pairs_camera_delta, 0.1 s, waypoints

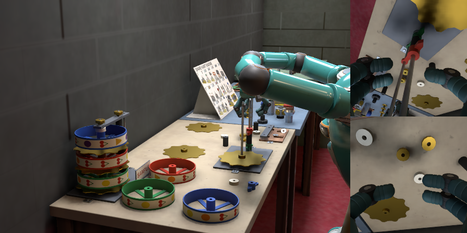R 296 -20 2035, -17 94 30, -42 20 -88, 33, tips 0 -26 129, 12 24 131, -12 25 131. L 295 -3 1792, 10 84 53, -98 18 -10, 38, tips 0 28 129, 12 -27 130, -12 -27 131. Base. Camera 597, -1 -97 -24

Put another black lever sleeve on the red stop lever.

R: position x=-27 y=+27 z=-30 rotation rx=-2.4 ry=+1.8 rz=-2.3 grip=-1 thumb thumb_x=+0 thumb_y=+0 thumb_z=+0 index index_x=+0 index_y=+0 index_z=+0 middle middle_x=+0 middle_y=-1 middle_z=-1 | L: position x=+4 y=-41 z=-36 rotation rx=-0.1 ry=-0.2 rz=-0.2 grip=-1 thumb thumb_x=+0 thumb_y=+0 thumb_z=+1 index index_x=+0 index_y=+0 index_z=+1 middle middle_x=+0 middle_y=+0 middle_z=+0 | base forward=+0 left=+0 turn_left=+0.0
